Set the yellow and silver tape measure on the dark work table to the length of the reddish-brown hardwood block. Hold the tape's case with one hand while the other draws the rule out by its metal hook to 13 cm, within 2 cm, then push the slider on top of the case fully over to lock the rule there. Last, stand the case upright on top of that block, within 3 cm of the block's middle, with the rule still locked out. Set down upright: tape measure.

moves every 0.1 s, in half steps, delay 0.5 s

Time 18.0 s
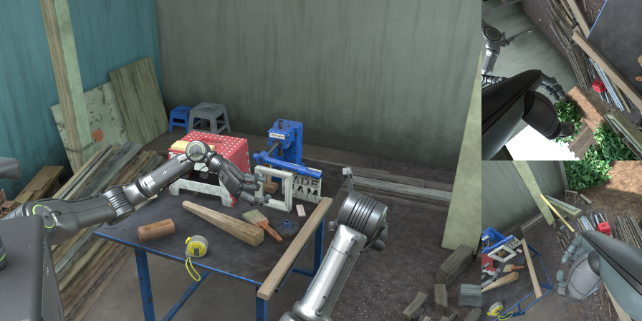C527 R557669491459565564591527532009t521537628i521575629m508552589r488548579l474547571e507687407 L515704600594527521489466593066t518486648i528403649m508402649r488452579l475453571e391713594

R497490496e498490502 L500488498e508494497
R497480496e498482502 L498480498e508486497
R497470496e498470502 L498468498e508474497
R497460496e498460502 L497458496e508464497
R497450496e498450502 L497448496e508454497
R497440496e501440504 L499438496e510446496
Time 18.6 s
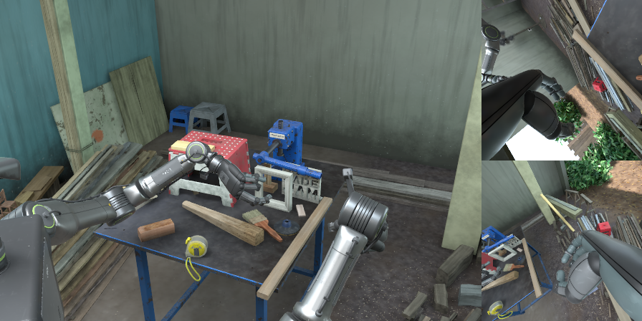C527 R557670491458565563591527533009t521537628i521575629m508552589r488548579l474547571e507687407 L515704600594527522488466593066t518486648i528403649m508402649r488452579l475453571e391714594

R497430496e501432504 L497430496e510440498
R498430498e501432504 L498430498e510440498
R500434498e501436504 L498434498e510444498
R499444496e500444502 L500444498e510450496
R499446496e500446502 L500446498e510450496
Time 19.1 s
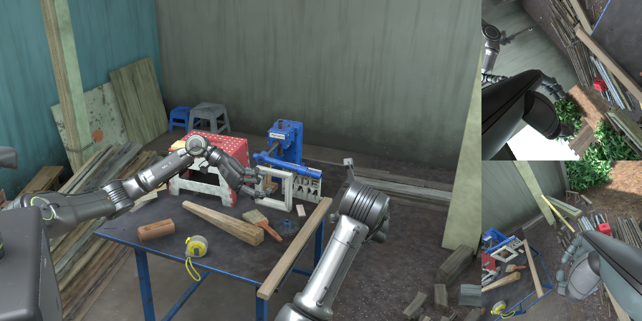C527 R556663491458565563591526533009t521537628i521575629m508552589r488548579l474547571e507681407 L515697600594527522488466593066t518486648i528403649m508402649r488452579l475453571e391708594

R499444496e498444502 L499444496e510448496
R497444496e498446502 L497442496e508448497
R497446496e498446502 L497444496e508450497
R497444496e499444504 L497442496e508448497
R497444496e498444502 L500442498e510448496
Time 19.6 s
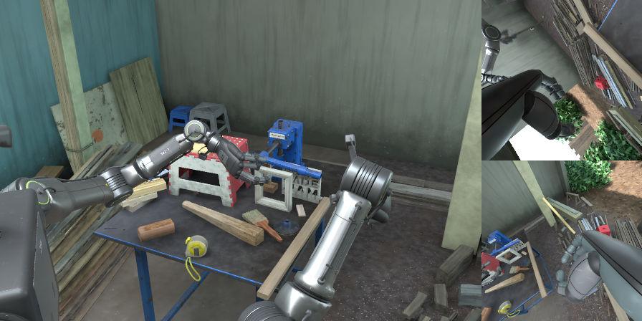C527 R557650491458565563591526533009t521537628i521575629m508552589r488548579l474547571e507669407 L515685600594527522488466593066t518486648i528403649m508402649r488452579l475453571e391696594

R497444496e499444504 L499442496e510448496
R497446496e498446502 L497444496e510450496
R497446496e499446504 L497446496e508450497
R497442496e499442504 L498442498e508448497
R498442498e499442504 L498442498e510448496
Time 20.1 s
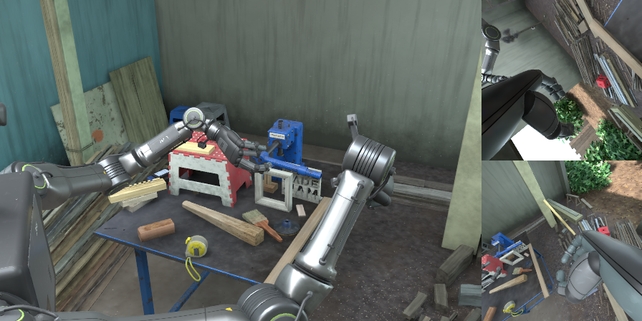C527 R557639491458565563591526533009t521537628i521575629m508552589r488548579l474547571e507658407 L515674600594527522488466593066t518486648i528403649m508402649r488452579l475453571e391685594

R497444496e499444504 L497444496e510450496
R499448496e498446502 L497446496e510452496
R499448496e498448502 L499446496e510452496
R499450496e498448502 L499448496e509452494
R497444496e499444504 L499442496e510448496
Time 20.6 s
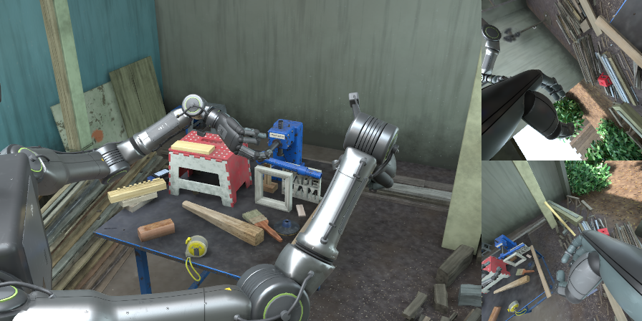C527 R556628491458565563591527533009t521537628i521575629m508552589r488548579l474547571e507647407 L515663600594527522488466593066t518486648i528403649m508402649r488452579l475453571e391674594

R497442496e499442504 L497442496e510448496
R495444497e499444504 L497444496e510450496
R497446496e499444504 L498444498e510450496
R497446496e498446502 L498444498e510450496
R497446496e499446504 L498446498e510450496
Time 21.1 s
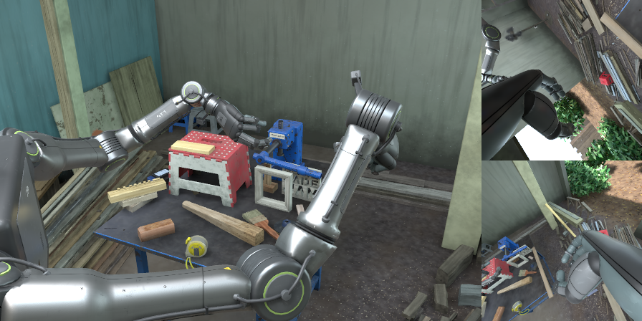C527 R557618491458565563591526533009t521537628i521575629m508552589r488548579l474547571e507637407 L515653600594527522488466593066t518486648i528403649m508402649r488452579l475453571e391664594

R497446496e498446502 L497446496e510450496
R497446496e498444502 L497446496e509450494
R497448496e498446502 L497446496e509450494
R497454496e498450502 L499452496e509454492
R497464496e498460502 L499462496e509464492
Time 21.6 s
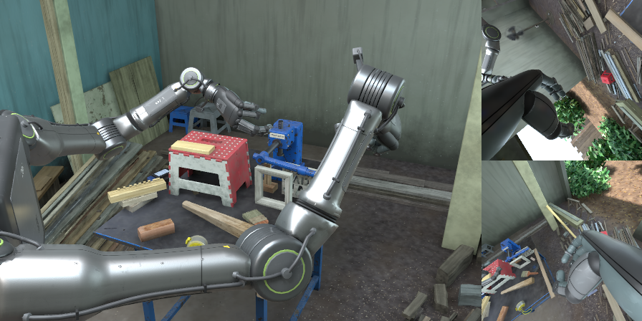C527 R557607491458565563591526533009t521537628i521575629m508552589r488548579l474547571e507626407 L515642601594527522488466593066t518486648i528403649m508402649r488452579l475453571e391653594

R497474496 L499474496e509476494
hold
hold
hold
R497498496 L497498496
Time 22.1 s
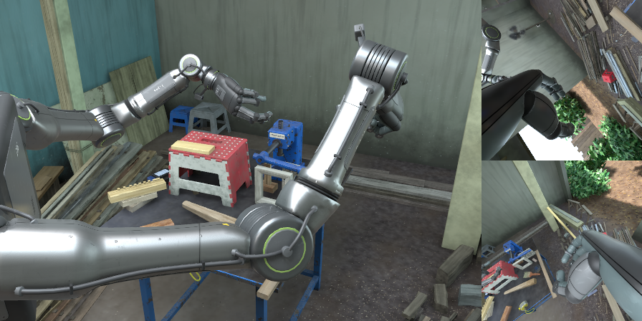C527 R556597491458565563591526533009t521537628i521575629m508552589r488548579l474547571e507616407 L515632600594527522488466593066t518486648i528403649m508402649r488452579l475453571e391643594

R499506494500498500500 L499510496493496497500
R501516492500496500500 L503528495487492494500
R500526490500492502500 L508560497474484488500
R502534489500492502500 L508586501465476484500
R502546487500488502500 L507612507455466477500
R502554486502486502500 L502630512451460474500
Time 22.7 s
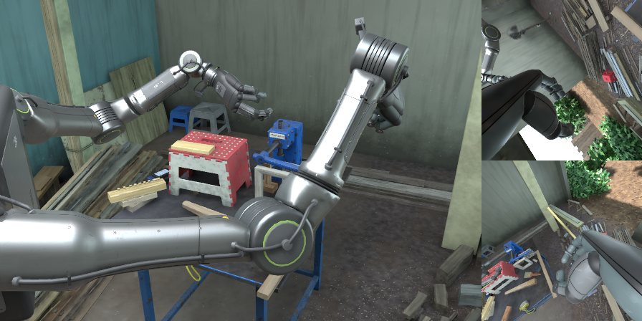C527 R557596491458565563591527533009t521537628i521575629m508552589r488548579l474547571e507613407 L515630600594527522488466593066t518486648i528403649m508402649r488452579l475453571e391639594

R501562484503486504500 L493640519450452472500
R503562481503486504500 L484644523453448474500
R503566481503486504500 L476646526455442473500
R501566480503484504500 L468644528459440475500
R499568480505484503500 L462642529463436476500
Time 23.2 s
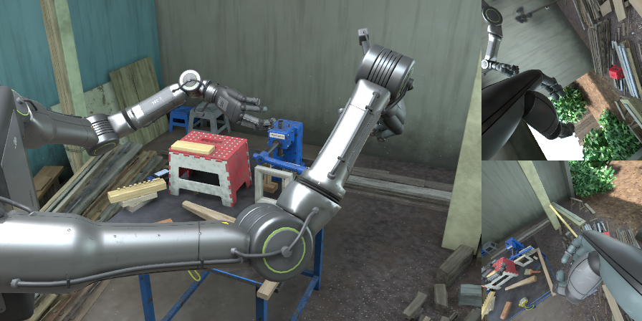C527 R557601490455565561589527537009t521537628i521575629m508552589r488548579l474547571e507616406 L517642601593524528475485596066t518486648i528403649m508402649r488452579l475453571e386650589

R499568480505484503500 L458638528468434477500
R498566478506486501500 L455632522470430479500
R498566478506486501500 L454624516473428482500
R498566476506488501500 L455612510475426484500
R496566476507488503500 L458600505477426486500
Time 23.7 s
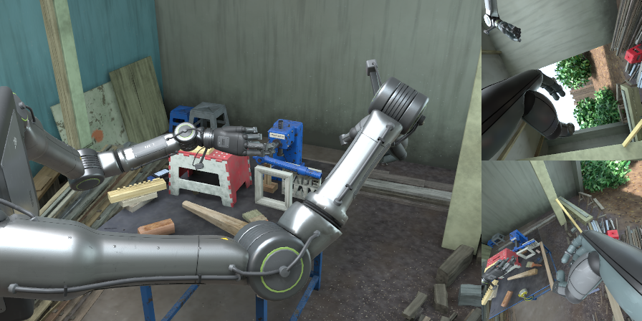C527 R557614487447563557584529546009t521537628i521575629m508552589r488548579l474547571e506623403 L514671607583522552444522580066t518486648i528403649m508402649r488452579l475453571e376672574

R496566476507488503500 L464586500478426488500
R496568476509488503500 L469574495478426488500
R494566477509488503500 L474562492476426490500
R494566475509490503500 L476552490472426493500
R494566475508490501500 L476544488468428493500
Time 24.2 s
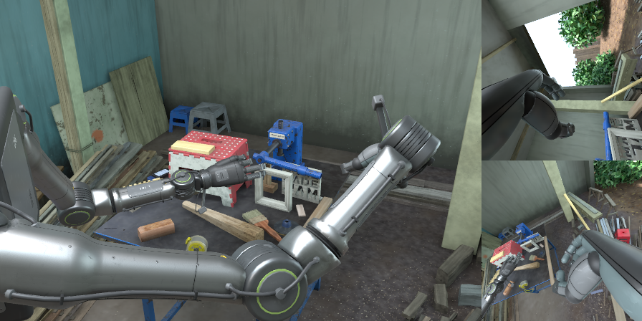C527 R557628483440560553578528556009t521537628i521575629m508552589r488548579l474547571e504630399 L505698614555527579420546539066t518486648i528403649m508402649r488452579l475453571e374688553

R491566473508490501500 L474538488465430496500
R489566473510490500500 L471536487463432496500
R489564473511492502500 L467534487459432497500
R489566473511492502500 L463532486457434499500
R489564473510494500500 L459532485455436500500
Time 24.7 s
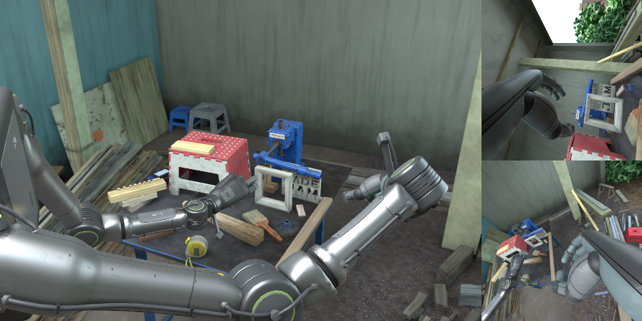C527 R556642479435556551573526564009t521537628i521575629m508552589r488548579l474547571e502637396 L496715615513539591417555489066t518486648i528403649m508402649r488452579l475453571e386695536

R489564473510494500500 L452532482454438502500
R487562474512496500500 L447532477452438502500
R487560474510496500500 L441530474450438503500
R487558474510496500500 L436530471450440505500
R488550476508496501500 L432528471452446504500
